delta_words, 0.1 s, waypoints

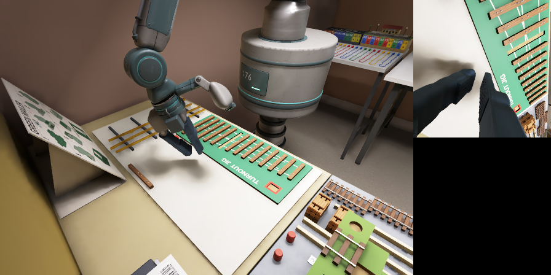R -36 387 464, 38 92 4, 92 -38 3, 13. Base. Camera 1126, -1 60 80, 100 2 0

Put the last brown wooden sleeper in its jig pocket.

R left 49 near 31 ccw 17 B501500500
